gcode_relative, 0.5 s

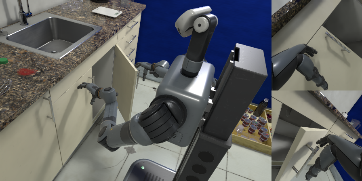R 420 -573 660, 39 -2 -92, 84 -39 37, 96, tips 17 -13 122, 29 106 123, 6 107 125, -18 107 121. L 608 -172 656, 53 2 -85, -78 39 -48, 96, tips 17 13 122, 29 -106 123, 6 -107 125, -18 -107 121. Camera 24 670 1519, 24 -75 -62, -91 -39 12

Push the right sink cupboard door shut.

T1 G91 G1 X50.0 Y48.6 Z1.5 A0.5 B0.8 C3.3 S96.0
T2 G91 G1 X-75.4 Y32.6 Z15.0 A0.5 B0.0 C0.0 S96.0
T2 M100 (ring) -0.3 1.3 0.1
